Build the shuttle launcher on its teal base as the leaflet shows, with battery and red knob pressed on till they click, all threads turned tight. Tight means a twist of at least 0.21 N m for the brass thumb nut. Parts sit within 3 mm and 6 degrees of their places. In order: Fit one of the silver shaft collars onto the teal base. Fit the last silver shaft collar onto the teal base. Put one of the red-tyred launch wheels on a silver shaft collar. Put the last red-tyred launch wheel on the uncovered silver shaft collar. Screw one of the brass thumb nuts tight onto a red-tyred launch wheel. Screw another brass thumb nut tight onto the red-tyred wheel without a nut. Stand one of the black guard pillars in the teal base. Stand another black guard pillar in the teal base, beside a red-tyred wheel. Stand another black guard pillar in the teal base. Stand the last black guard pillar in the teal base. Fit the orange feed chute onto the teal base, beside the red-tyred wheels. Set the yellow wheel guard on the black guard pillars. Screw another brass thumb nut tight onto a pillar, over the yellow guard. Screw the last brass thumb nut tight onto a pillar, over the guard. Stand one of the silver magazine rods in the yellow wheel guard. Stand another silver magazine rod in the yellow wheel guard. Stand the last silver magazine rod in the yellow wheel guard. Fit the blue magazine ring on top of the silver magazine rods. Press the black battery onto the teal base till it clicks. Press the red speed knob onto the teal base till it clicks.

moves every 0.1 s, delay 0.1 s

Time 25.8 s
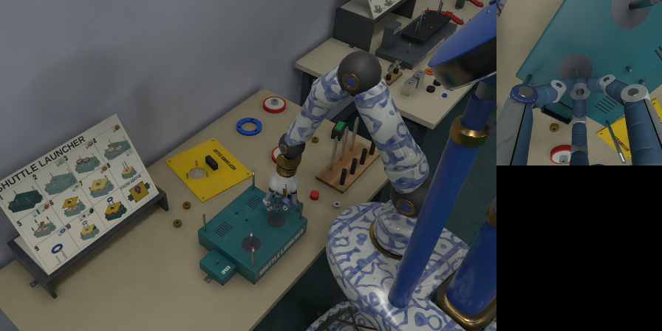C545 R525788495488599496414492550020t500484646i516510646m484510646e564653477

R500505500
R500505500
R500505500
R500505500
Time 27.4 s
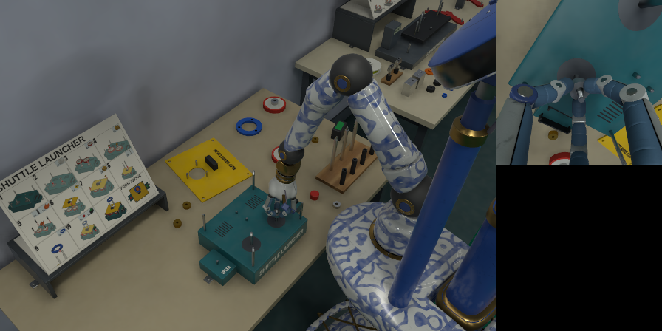C545 R524794495488599496414491550017t500484646i514507644m484509646e561657480

R501499500499500502500t500507497i496500500m509493495
R502498501498500505500
R501497501498500505500i497500500
Ri496498498m510493495
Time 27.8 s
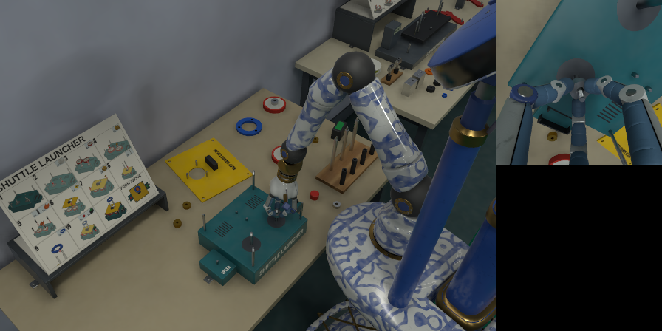C545 R525793495484599495414489551017t500484646i513508645m483508646e564657484

R500499500t499509496i495497497m511492494
Rt499508497i497498498m510493495
Rt499508496i496498498m510492494
R500501500t499507497i498498499m509493495
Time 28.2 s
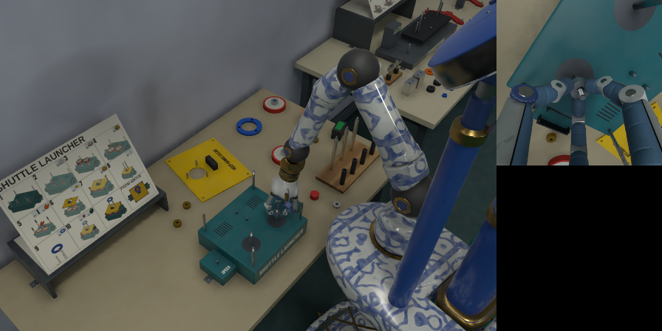C545 R525793495482598494415488551017t500484646i513508645m484508646e565657485

R500504500t499507497
R500505500t499507497
R500506500t499508496i496498498m511492494
R500506500t499507497i498499499m510493495
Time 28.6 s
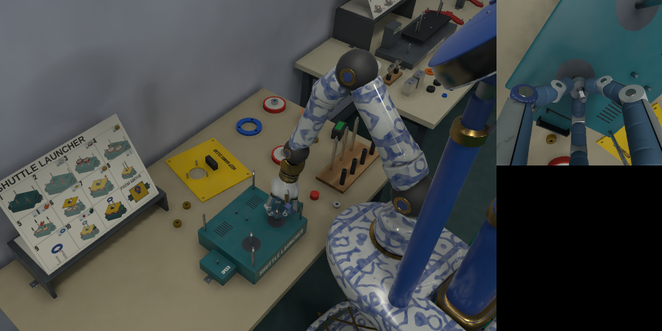C545 R525794495482598494415488551017t500484646i513508645m484508646e565658486

R500506500t499507497
R500506500t499508496m510492494
R500506500t499507496
R500505500
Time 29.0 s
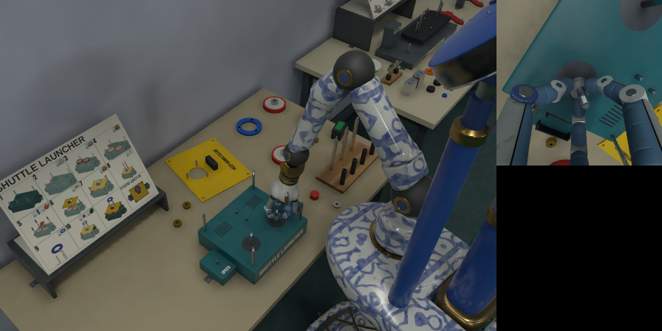C545 R525797495482598494415488551017t500484646i513508645m484509646e564660488

R500506500
R500506500t499509496i496497498m511491493
R499506500t499510496i495496498m513490493
R500506500t499510495i494496497m513490492
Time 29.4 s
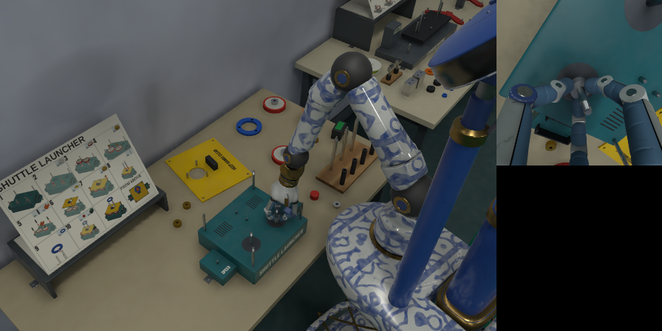C545 R525799495482598494415488551017t500484645i514508645m484508646e563661490

R500506500t499510495
Rt499510495
R500500500t499510496m512491493
hold
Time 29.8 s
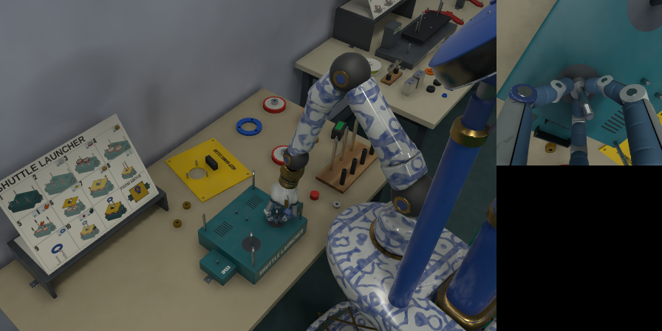C545 R525800495482598494415488551017t500484646i514508645m484508645e562662491

Rt499510495m513490492
hold
hold
Rt499510496i495497498
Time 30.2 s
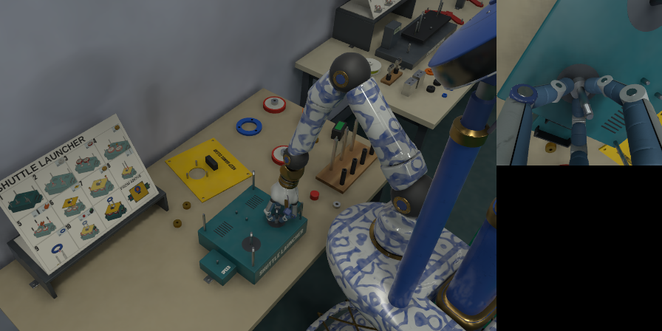C545 R525800495482598494415488551017t500484646i514508645m484508645e562662490

Rt499507497i497498498m508493495
R500499500500499501500t500502499i499499500m502498499
Rt500499500i501500500m499500500
R500499500500500500500t500499500i502501500m499501500
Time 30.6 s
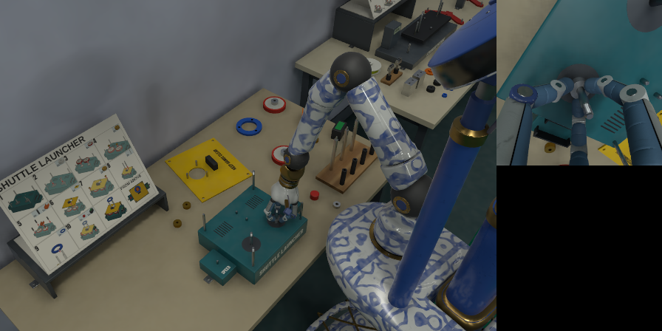C545 R525800495481598493414487550018t500483646i514508645m483509646e563662491

R500496500t500498500i502502500m499501500
R501489501t500498499i503502500m498501499
R504479502500501499500t500492500i507504501m494503500
R510465505500502498500t500486500i512507501m489507500
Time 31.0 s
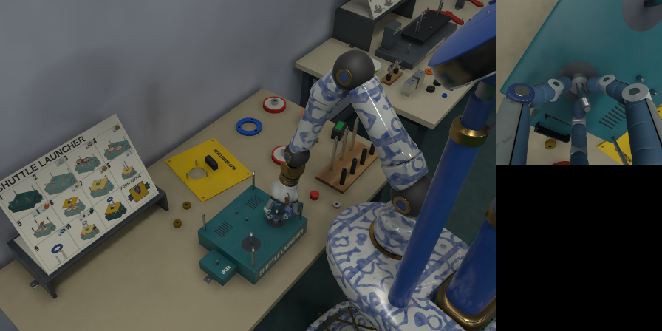C545 R525797495482598494415487550023t500481646i516509645m482510645e564660489

R515455508500503497500t500488501i511506501m491506501
R520453511501503497500
R523459513501503497500i504502501
R525474515500503497500t500499500
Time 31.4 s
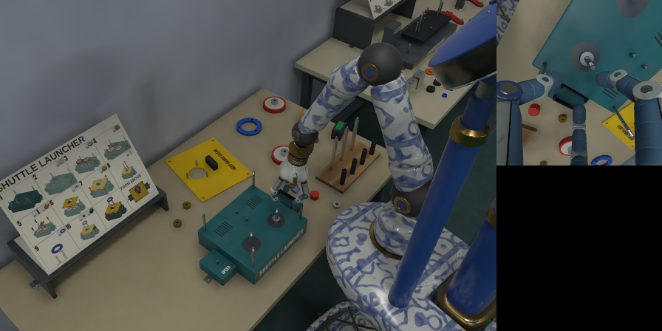C545 R534775500485599496417490554048t500468647i528516646m472516646e578646474

R526488515500503497500
R526496515500502497500
R528499517500502497500
R537500523500503497500
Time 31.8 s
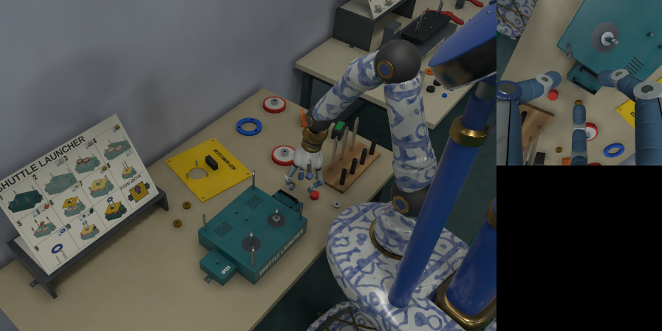C545 R546772507489599496418493557049t500467646i529516647m472516646e584644473

R543502528501503497500
R542509528501503497500
R539520525501504496500
R532536519501504496500
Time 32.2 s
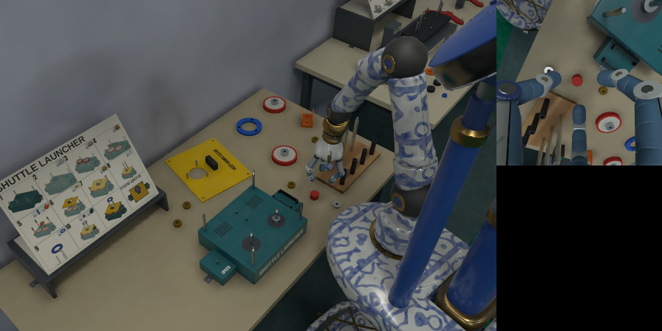C545 R565777519493600497421496562049t500467646i529516647m472516646e587646481

R527548513501504496500
R523552510502504496500
R520549508502503497500
R516541506502502498500
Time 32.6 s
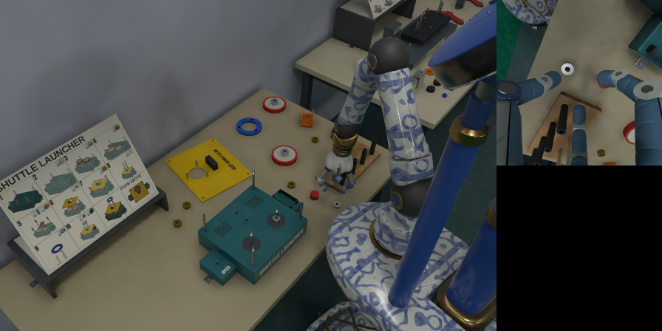C545 R576799524498600498425499566049t500467646i529516647m472516646e585659500

R512533504502502498500
R506522501
R501513500
R500506500
